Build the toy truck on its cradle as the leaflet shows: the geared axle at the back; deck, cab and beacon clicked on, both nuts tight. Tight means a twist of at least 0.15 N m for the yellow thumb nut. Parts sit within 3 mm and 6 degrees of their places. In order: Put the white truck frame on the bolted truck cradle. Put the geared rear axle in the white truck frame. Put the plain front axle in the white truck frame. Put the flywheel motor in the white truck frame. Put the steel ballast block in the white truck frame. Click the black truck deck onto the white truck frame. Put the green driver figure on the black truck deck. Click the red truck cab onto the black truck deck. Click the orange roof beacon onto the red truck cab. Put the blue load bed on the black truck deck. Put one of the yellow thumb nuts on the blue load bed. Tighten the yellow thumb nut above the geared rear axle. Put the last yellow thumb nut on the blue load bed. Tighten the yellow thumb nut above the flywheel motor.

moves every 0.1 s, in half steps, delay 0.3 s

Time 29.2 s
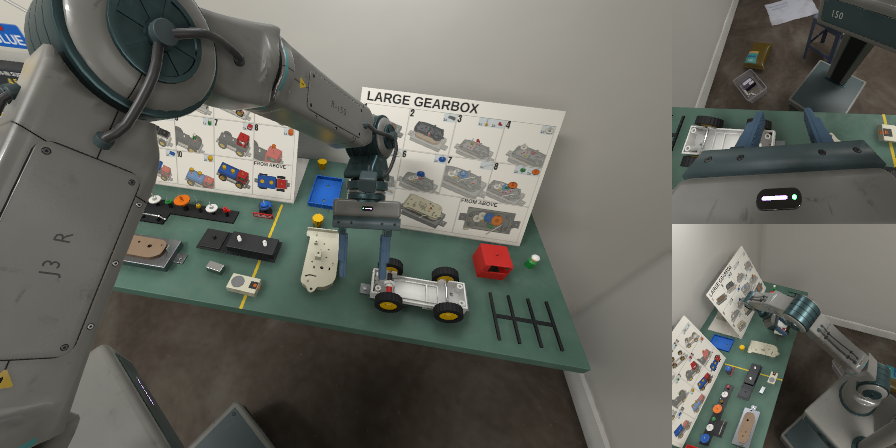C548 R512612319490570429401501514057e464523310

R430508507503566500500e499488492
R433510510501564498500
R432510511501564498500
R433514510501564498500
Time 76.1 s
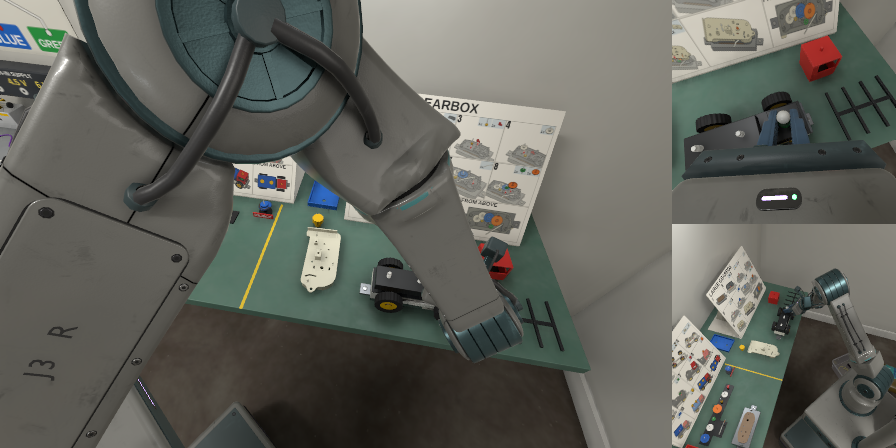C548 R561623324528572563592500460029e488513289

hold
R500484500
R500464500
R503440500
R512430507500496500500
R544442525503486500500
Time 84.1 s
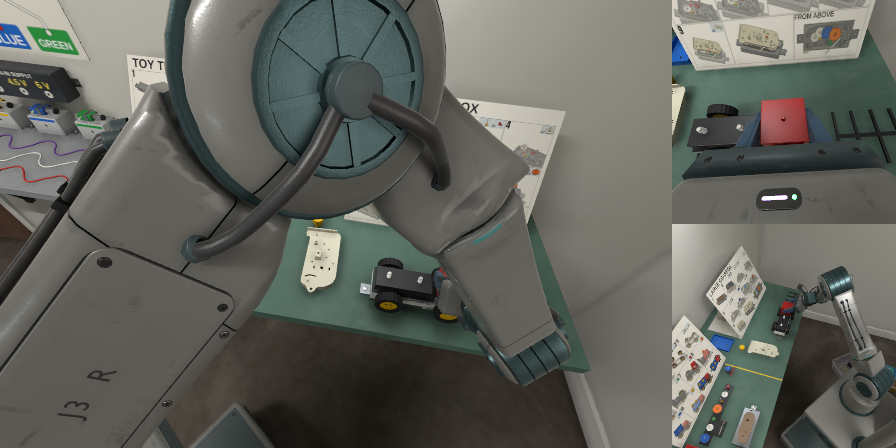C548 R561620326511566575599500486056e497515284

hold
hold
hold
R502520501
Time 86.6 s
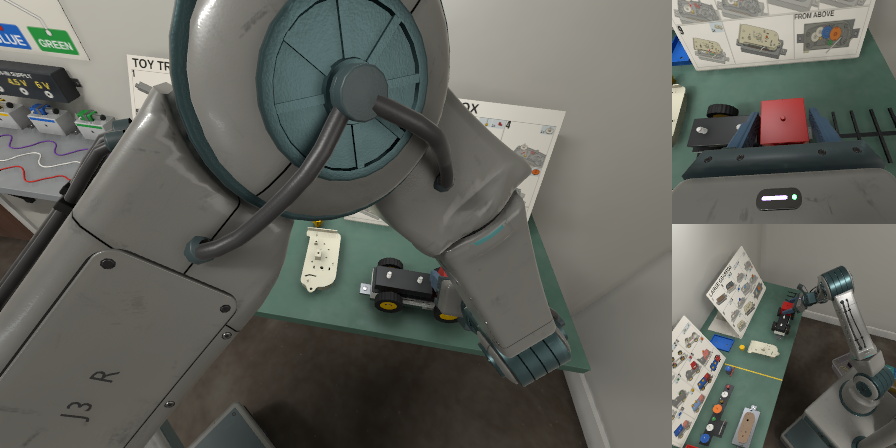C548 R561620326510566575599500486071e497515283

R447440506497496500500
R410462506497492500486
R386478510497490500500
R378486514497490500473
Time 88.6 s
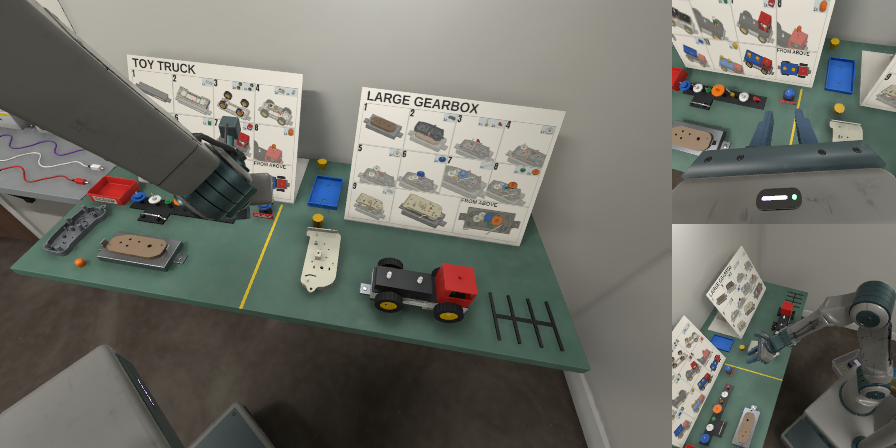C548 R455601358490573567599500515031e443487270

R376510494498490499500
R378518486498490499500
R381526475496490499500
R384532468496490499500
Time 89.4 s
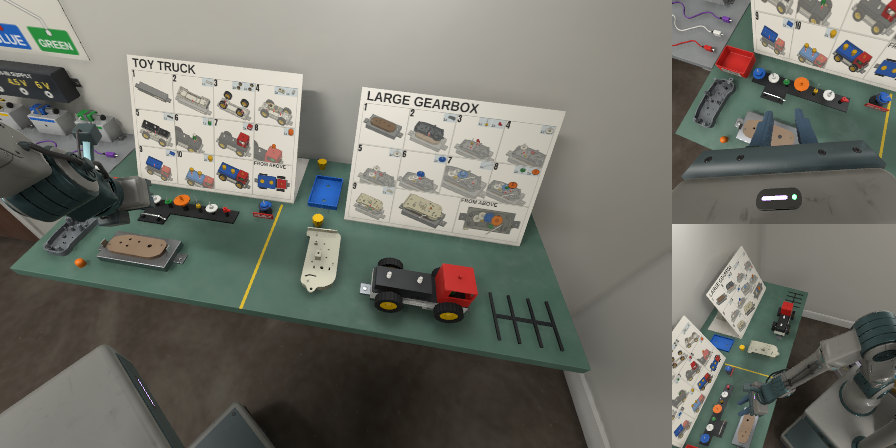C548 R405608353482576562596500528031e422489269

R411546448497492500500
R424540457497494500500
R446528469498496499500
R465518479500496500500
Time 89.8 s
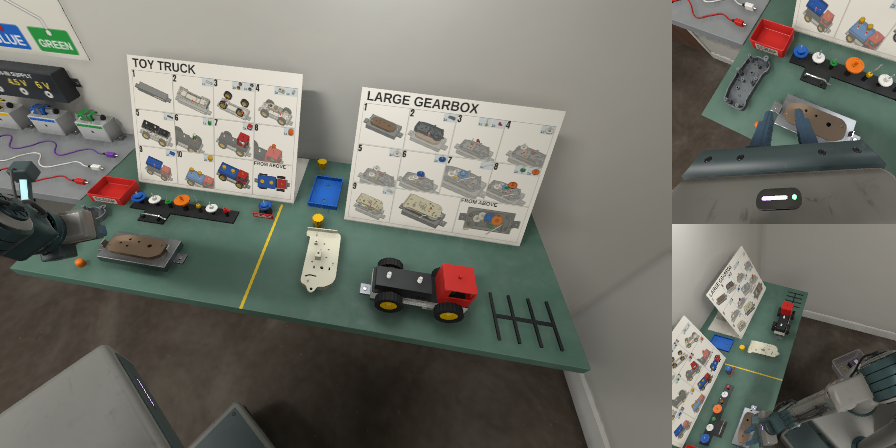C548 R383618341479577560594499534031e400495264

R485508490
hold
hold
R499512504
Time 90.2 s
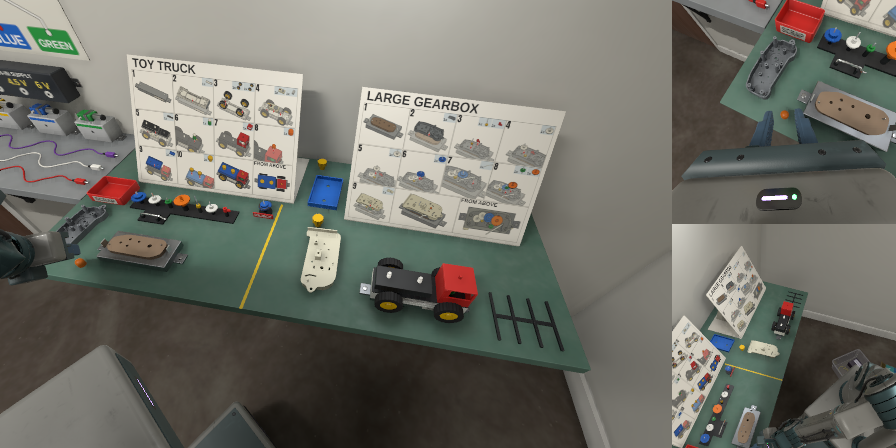C548 R373624335477578558593500537031e389500260

R498528509
R497538513
R497538513
R498534512
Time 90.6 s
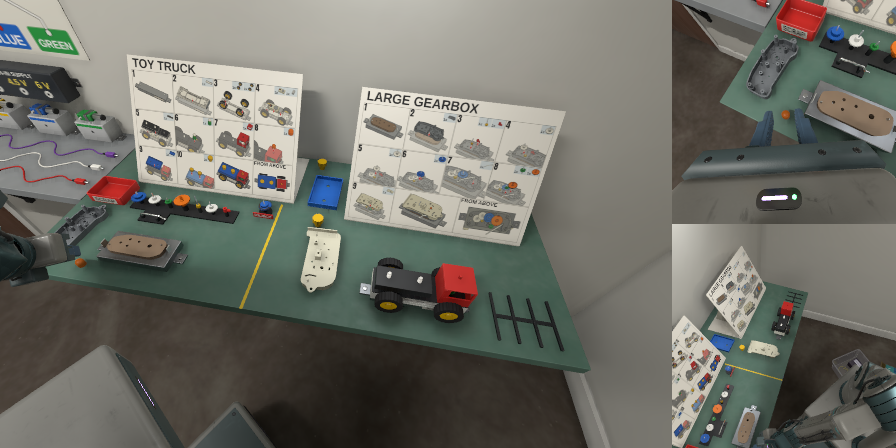C548 R373627336477578558593500537031e387502262

R497528507
R498520506
R499512504
hold
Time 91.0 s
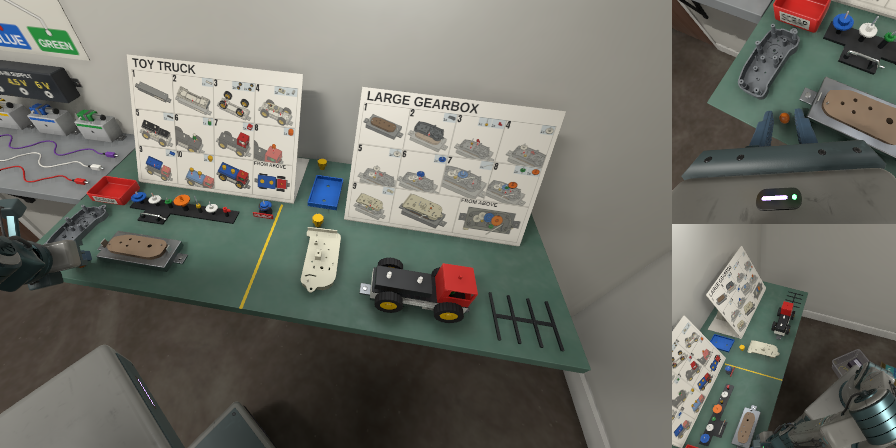C548 R372634338477578558593500537031e383507266

R500502500
R500500500500500500470
hold
hold
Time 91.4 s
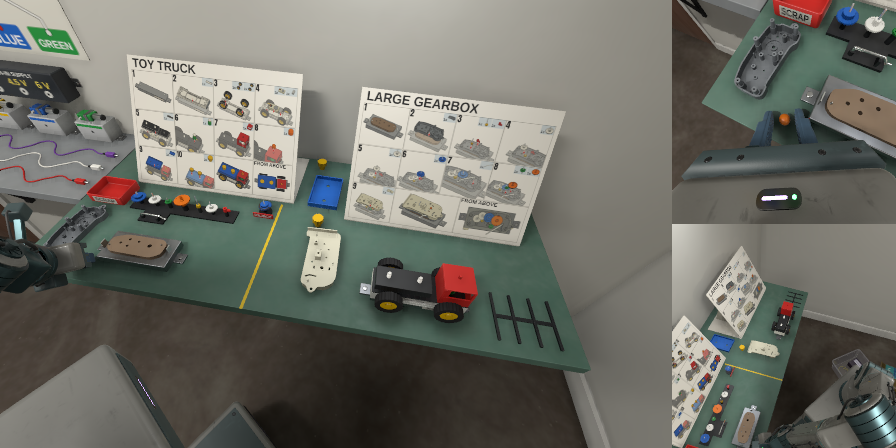C548 R372636339477578558593500537031e381510268

hold
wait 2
R502484501
R506466502
R526448509
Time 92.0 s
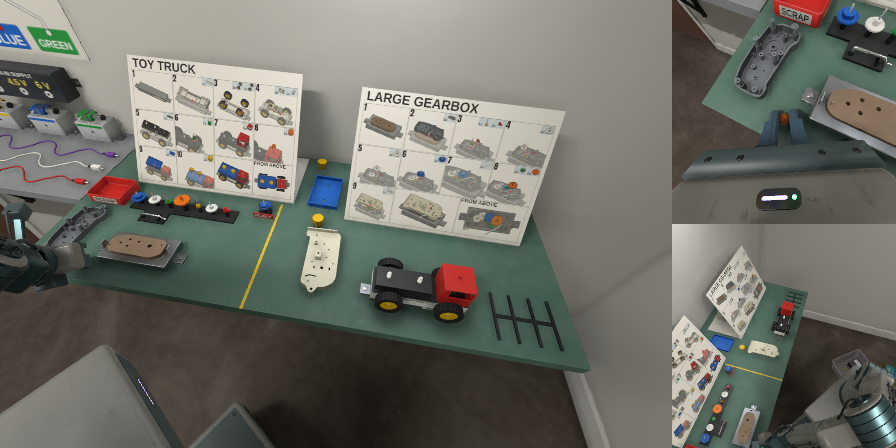C548 R372636339477578558593500537015e381510268

R549436519
R573436531
R592438539
R601442541
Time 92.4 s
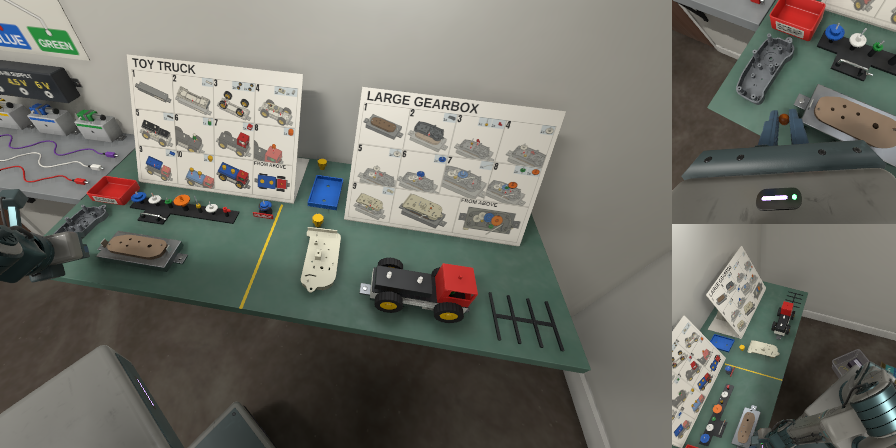C548 R377626341477578558593500537015e391502267

R603444538
R607448533
R611452528
R614462521
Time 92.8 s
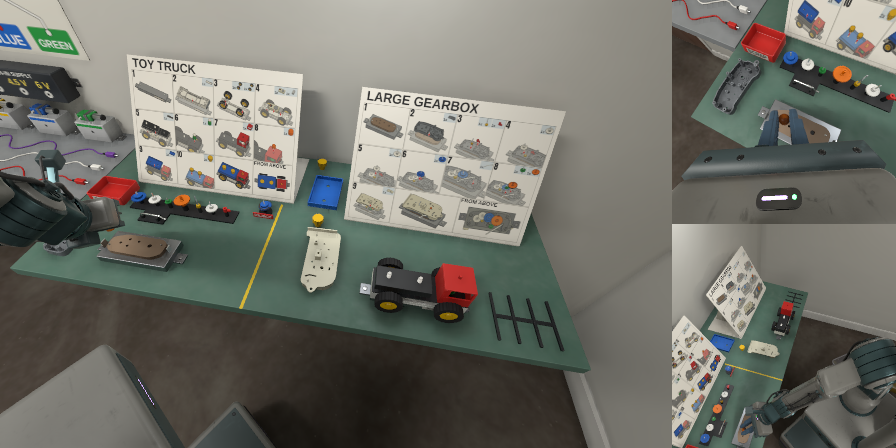C548 R398613350477578559593500537015e413492270

R618470511
R620480502
R622486493
R622494486
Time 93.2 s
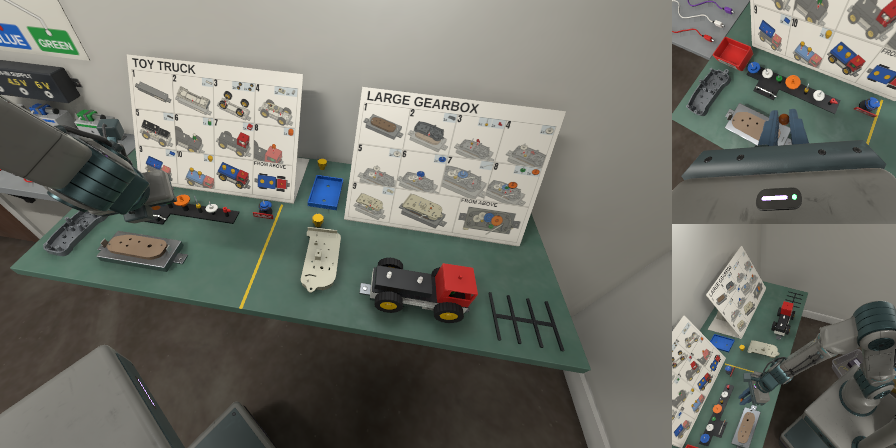C548 R423604355477578559593500537015e432487269

R622498480
R621500475
R619500471
R619500465
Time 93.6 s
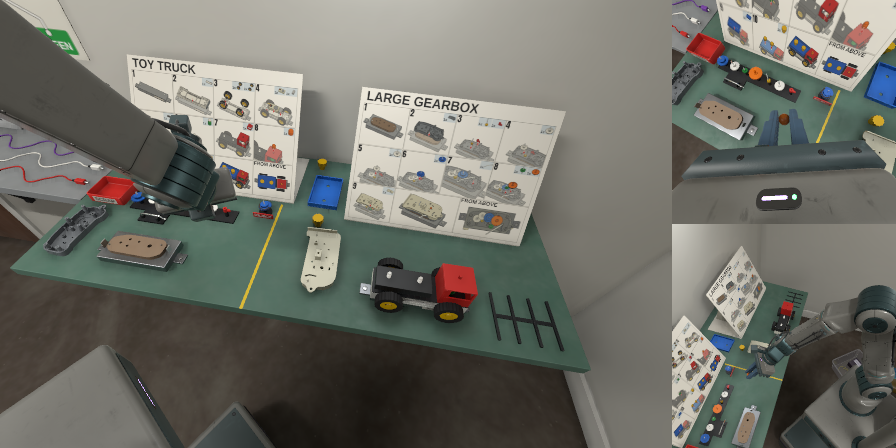C548 R449603352477578559593500537015e443486269

R615500460
R613500453
R613500450
R613502450
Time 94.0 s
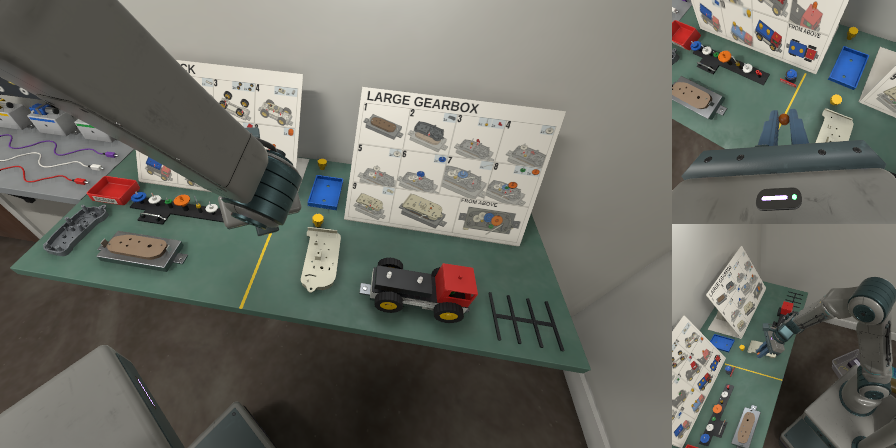C548 R475603345477578559593500537015e451488270

R615502454
R617504458e554528531
R618506462e559534535
R619510471
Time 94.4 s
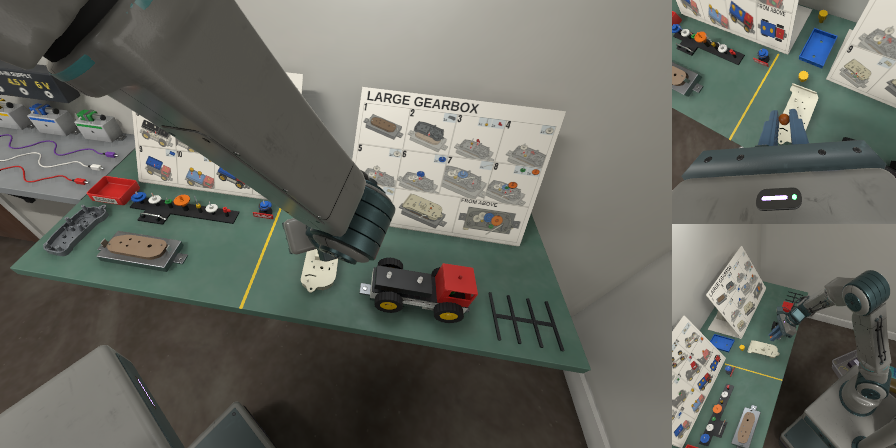C548 R500603334477578559593500537015e462491273

R623510476
R622512483
R621512488
R610512491
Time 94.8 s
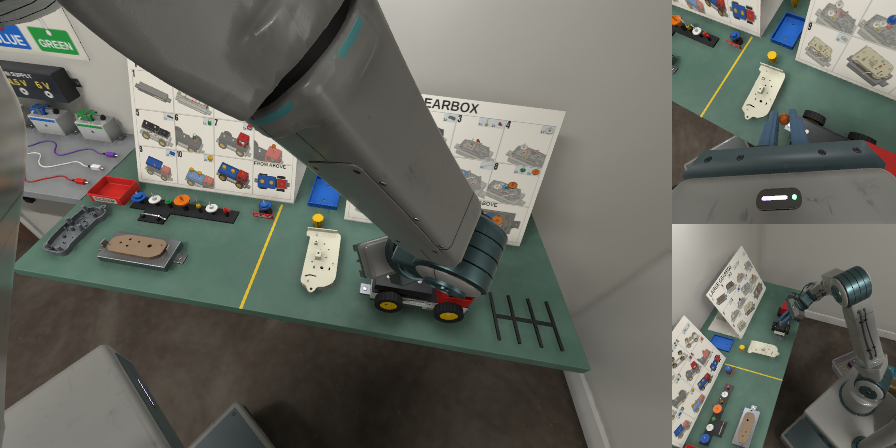C548 R522604328477578558593500537015e471496279

R596510493
R568506496
R542504496
R520502498
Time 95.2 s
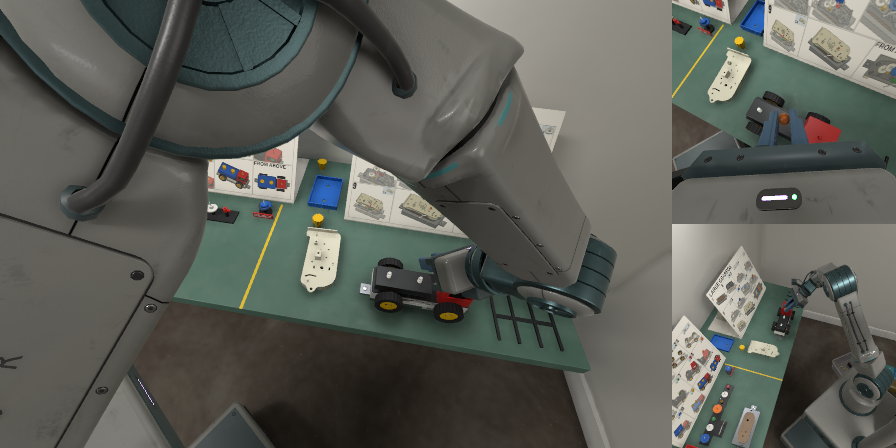C548 R549607325477578558593500537015e491510283

hold
hold
hold
hold
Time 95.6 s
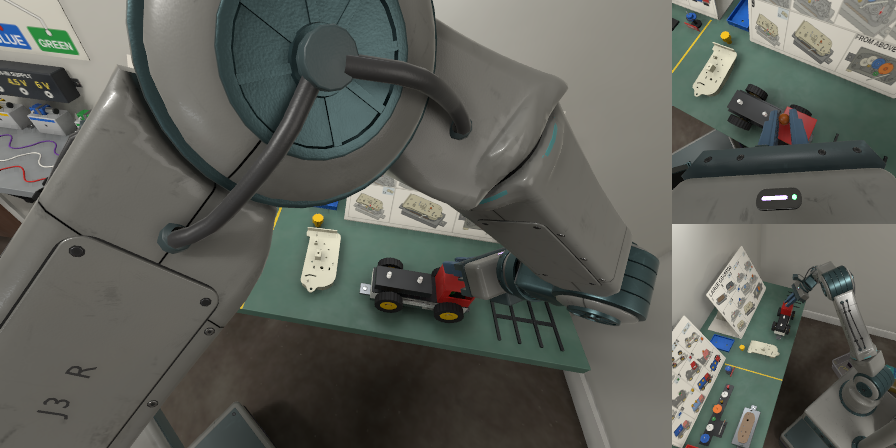C548 R555608325477578558593500537015e495514283

R515500497
R529502493e519520505
R526512493
R513520497
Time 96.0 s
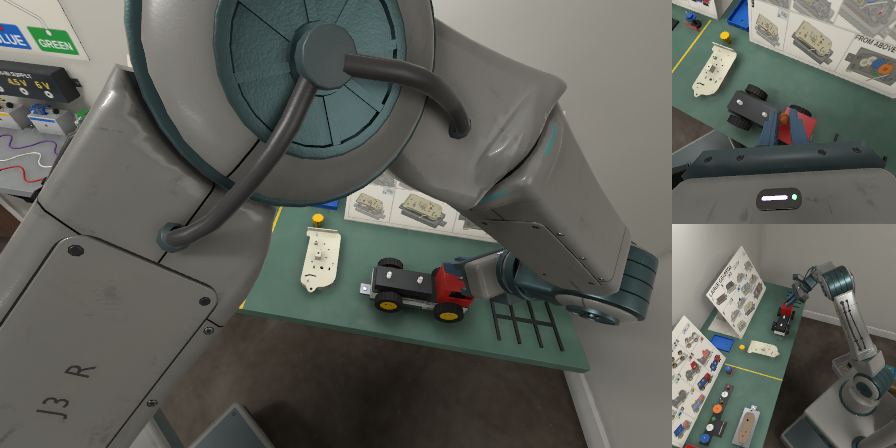C548 R556608325477578559593499537015e496514283

R503518500
R502514501
R500512500
R500510500
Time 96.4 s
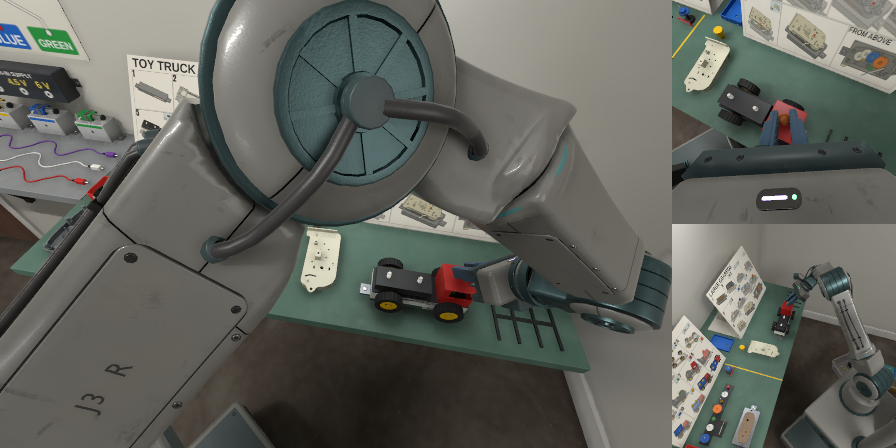C548 R560611324477578559593500537015e499518284

R500508500
hold
R500504500
R500504500499500502500
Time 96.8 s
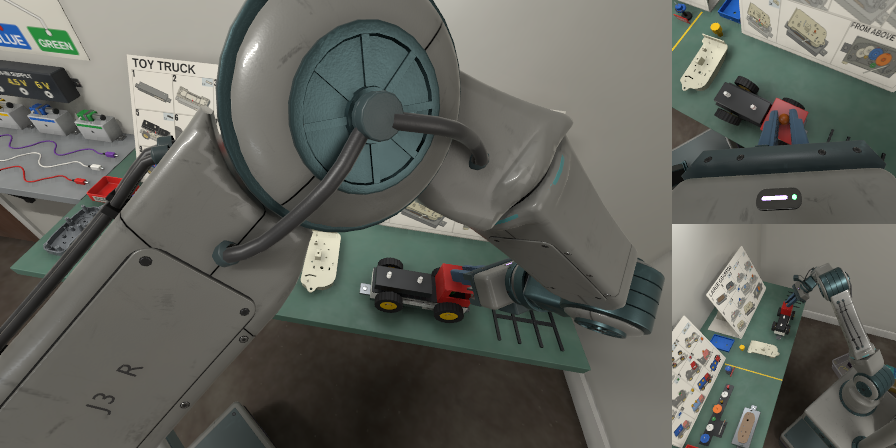C548 R560612324477578559593499537015e500519285

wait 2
R500506500
R500508500
R500510500
R500512500
R500514500
hold
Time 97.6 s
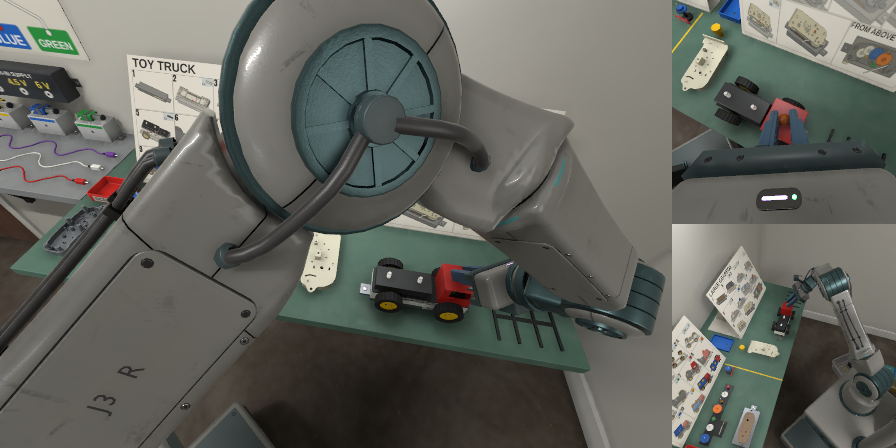C548 R560612324477577559593500537015e500519285

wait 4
R500510500
R500506500
R500498500
R500494500
R500492500
hold
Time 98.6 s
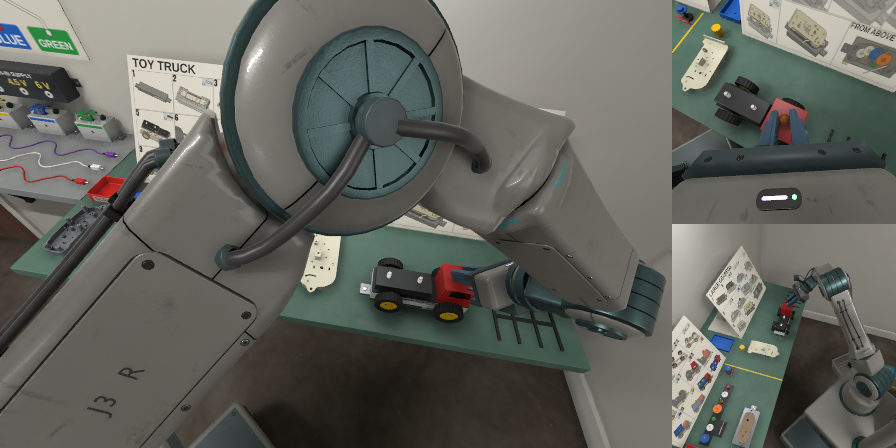C548 R560612324477577559593500537015e500519285

hold
hold
R500494500
R500490500
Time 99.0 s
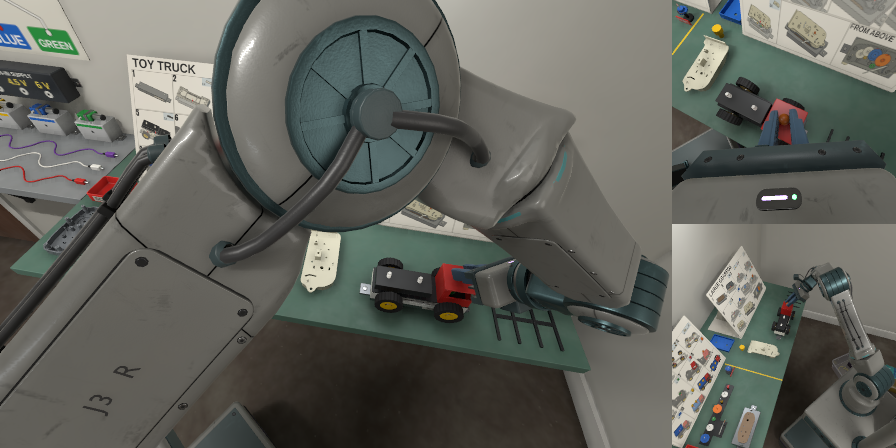C548 R560611324477578558593500537015e499518284

R500488500
R500490500
R500494500
hold
hold
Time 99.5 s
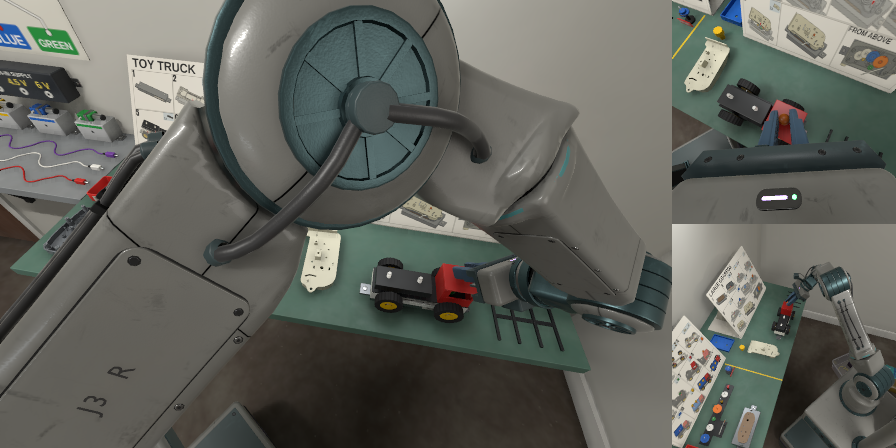C548 R560609324477578558593500537015e499517284

R500506500
R500512500
R500514500
R500512500
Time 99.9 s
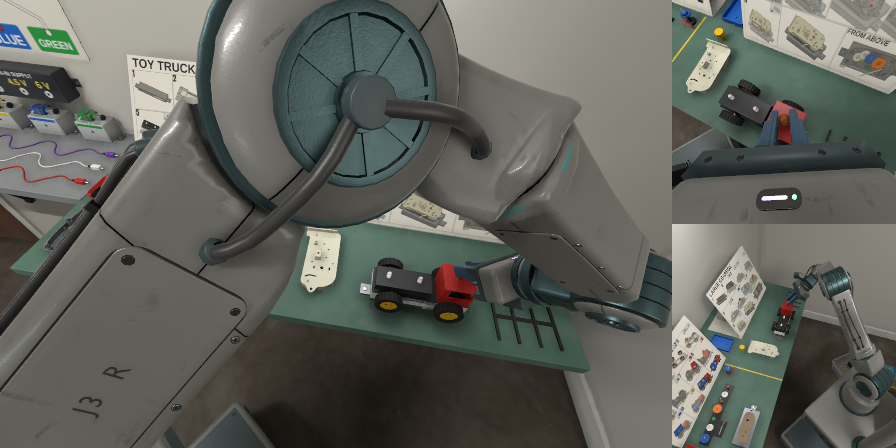C548 R560609324477578558593500537015e499517284

R500512500
R500510500
R500508500
R500504500
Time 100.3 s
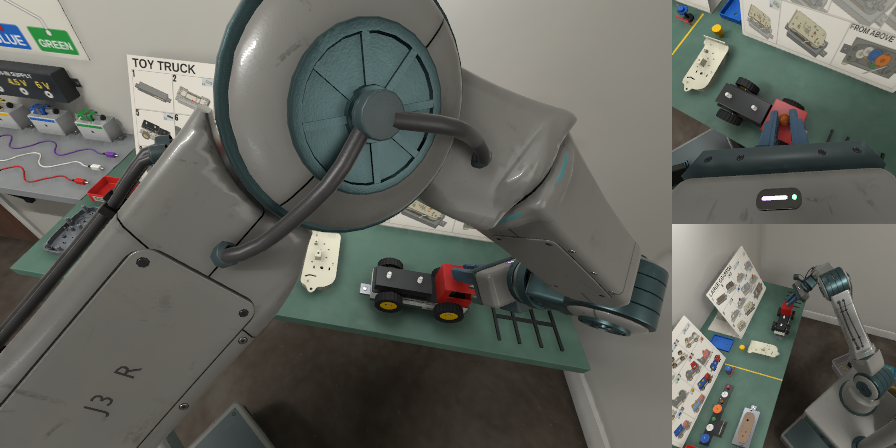C548 R560612324477578558593500537015e500519284

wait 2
R500506500
hold
R500508500
R500510500
hold
R500512500
R500514500
hold
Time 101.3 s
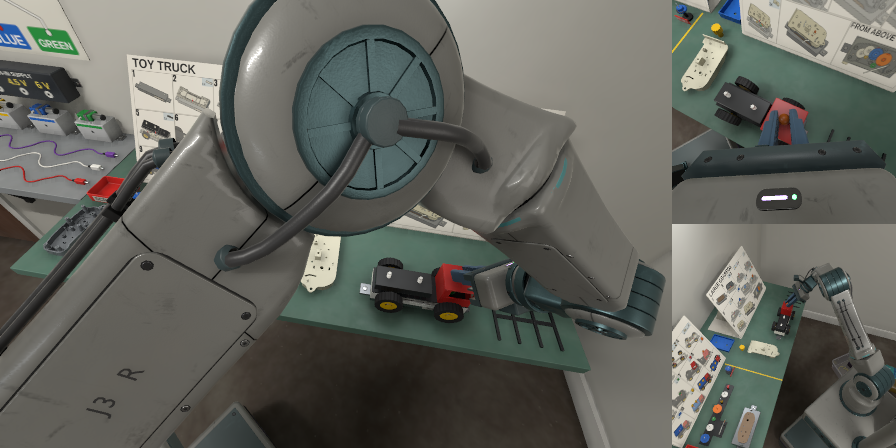C548 R560612324477577559593500537015e500519284

R500516500
hold
R502516501
hold
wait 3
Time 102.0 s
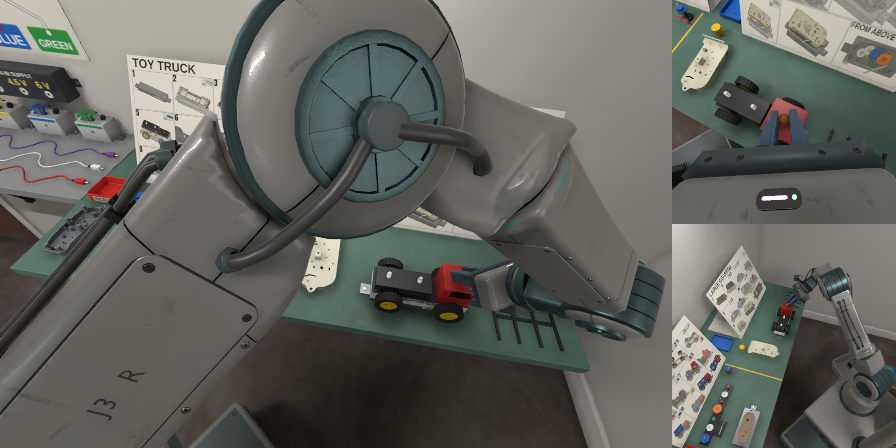C548 R560613324476577559593500537015e500519284

hold
R502510501
R502504501
R502496501
R502492501
R500490500
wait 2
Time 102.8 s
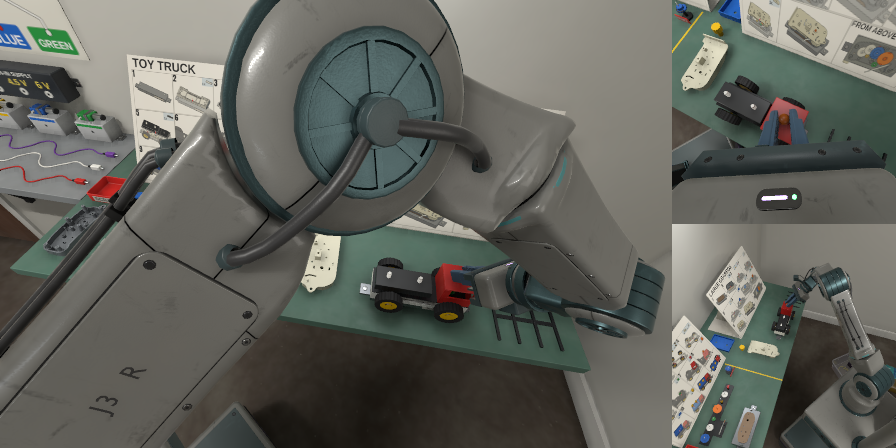C548 R560613324476578558593500537015e500519284

R503496500
hold
R502502501
R500506500
R500504500
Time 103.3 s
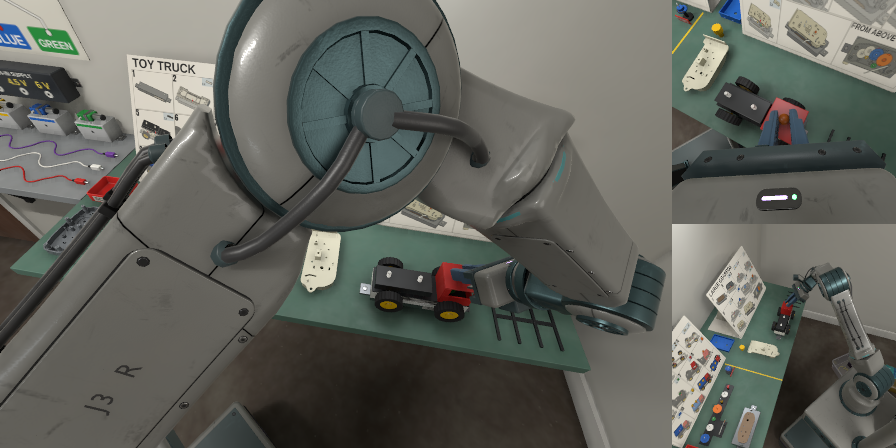C548 R560612324477578558593500537015e499518284

R500502500502500501513
hold
R500502500500500500500
hold
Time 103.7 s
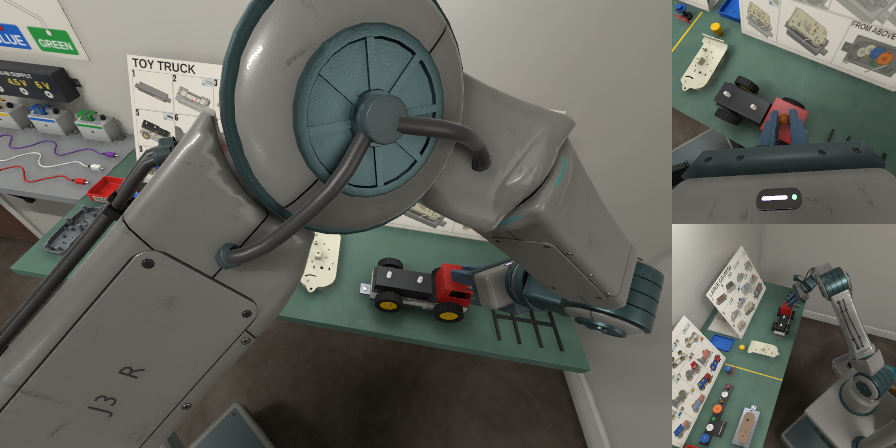C548 R560613324477578559593500537028e500519284

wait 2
R500486500
R497468500
R486446501501502498500
R472438503501504498519
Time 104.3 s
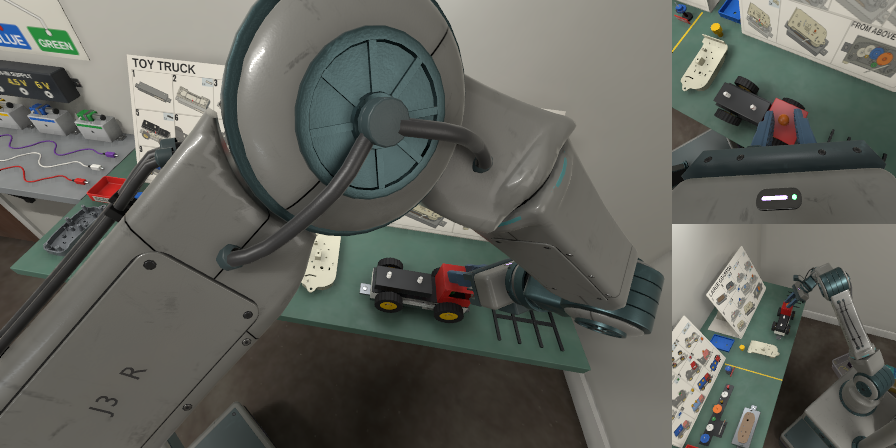C548 R560613324477578559593500537028e500519284

R438446506502508501500
R407462512503512503530e418436487
R390474521504514501500e409434482
R388480530504516501519e409438475
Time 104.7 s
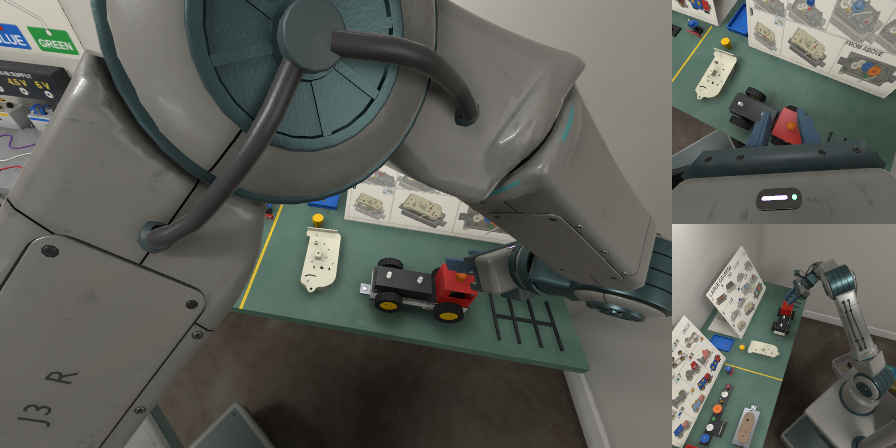C548 R553600325479577560594500534047e491508281

R394484545504518501500
R400490560504520501500
R405494572506522502500
R414500580506522502500
